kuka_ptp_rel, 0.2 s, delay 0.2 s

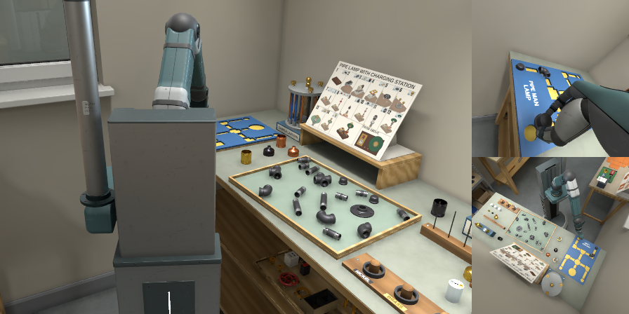R joints 11 34 108 1 12, 639 -87 89, 3 12 -99, 94 -35 -1, 14, tips 15 25 124, 15 65 125, 7 44 64. Torso joints 664. Base. Camera -1052 -62 743, 91 -10 -41, -10 -99 3

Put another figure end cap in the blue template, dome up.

PTP_REL {A1 -0.30, A2 -0.16, A3 0.17, A4 -0.73, A5 -5.58}
GRIP(0.0)
